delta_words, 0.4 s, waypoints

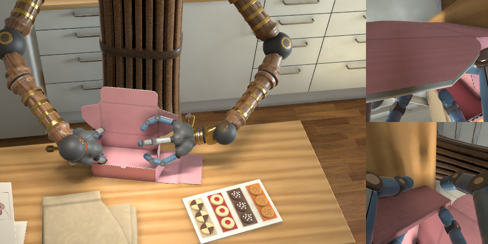R -266 1443 1283, 6 72 69, 64 -56 53, 67, tips 0 -43 179, 42 0 179, 0 44 181, -43 -1 179. L -61 1394 1262, -95 30 7, 27 69 68, 76, tips 0 44 176, 51 0 178, 0 -51 178, -46 -4 178. Base. Camera 2365, 3 71 70, 100 -5 0

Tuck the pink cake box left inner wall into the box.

R left 2 up 1 near 2 tipaway 3 tipleft 1 close 22t500500500i500500500m496485494r502495499 L left 1 down 10 away 5 tipleft 1 open 8t500509502i500500500m500500500r495503501 B500500500
